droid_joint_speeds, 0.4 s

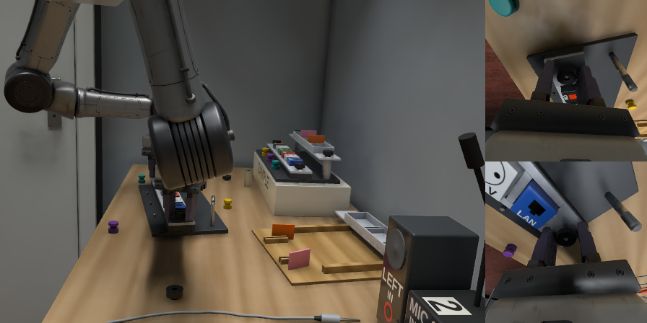R joints 14 11 -81 98 15 -90 24, 200 46 48, 1 0 -100, 84 -55 1, 34. L joints -28 15 11 111 19 -86 58, 221 374 50, 0 0 -100, 89 -45 0, 35. Torso joints 552. Camera -14 -864 362, 35 91 -21, 94 -34 6

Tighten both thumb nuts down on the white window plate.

[0.56, 0.01, -0.66, 0.01, 0.44, 0.23, -1.66, 0.63, 0.25, -0.70, 0.59, 0.00, -0.47, -0.19, 1.36, 0.63, -0.001]
